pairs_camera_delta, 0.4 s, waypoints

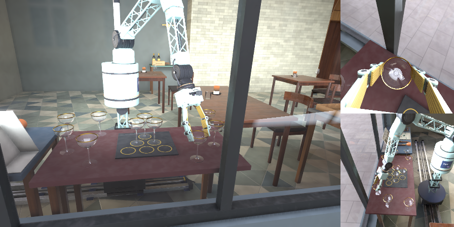R 147 109 1078, 25 97 -9, -82 16 -55, 97. Base. Camera 1340, 3 -95 -31

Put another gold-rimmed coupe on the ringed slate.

position x=-14 y=-25 z=-8 rotation rx=+0.1 ry=+1.3 rz=+0.6 grip=-10 | base forward=+0 left=+0 turn_left=+0.0
